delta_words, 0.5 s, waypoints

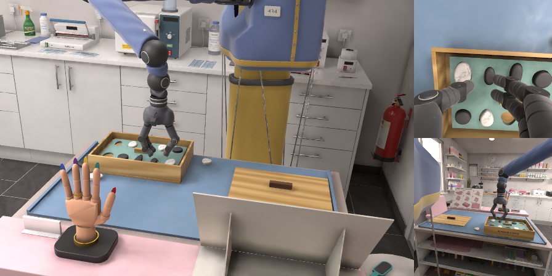R -143 690 1382, 0 100 0, -98 0 18, 32, tips 0 -28 176, 15 27 178, -15 26 178. Base. Camera 1629, 2 42 91, 100 -5 0

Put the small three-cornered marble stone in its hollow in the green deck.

R right 126 up 11 away 53 cw 34 open 1t500500500i500500500m500499500 B500500500
